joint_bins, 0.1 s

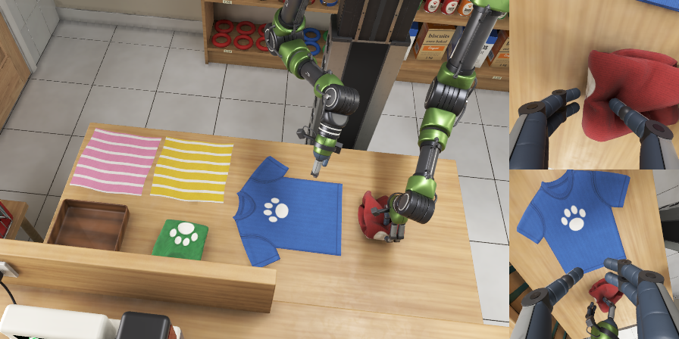R joints -26 -26 132 -28 -78 -135, 336 -151 232, -1 0 -100, -94 34 1, 29, tips 0 -24 146, 12 22 147, -12 22 147. L joints -17 7 71 13 -110 24, 428 98 46, 10 1 -99, -99 -11 -10, 41, tips 0 30 145, 12 -28 146, -12 -28 147. Torso joints 788. Base. Camera 1114 -333 1356, -56 0 -83, -6 100 4

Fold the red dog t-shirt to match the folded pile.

128 128 128 128 128 128 58 128 128 128 128 128 128 128 128 128 126 122 139 126 127 127 82 128 128 128 128 128 128 128 128 128 128 128 128 128
